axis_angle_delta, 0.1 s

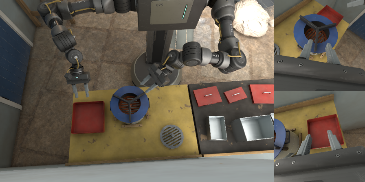R 547 -489 199, 73 3 -68, 5 -100 2, 46. L 529 -152 235, 36 -68 -64, -88 -48 1, 38. Base. Camera 860 -179 1065, -35 -2 -94, 3 100 -3

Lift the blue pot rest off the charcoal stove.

right position: 1.7 0.4 -0.1; rotation: 0.41 0.20 -0.89 2.2
left position: 1.1 -1.4 -0.4; rotation: 0.19 -0.06 0.98 3.6
base: 0.0 0.0 0.0
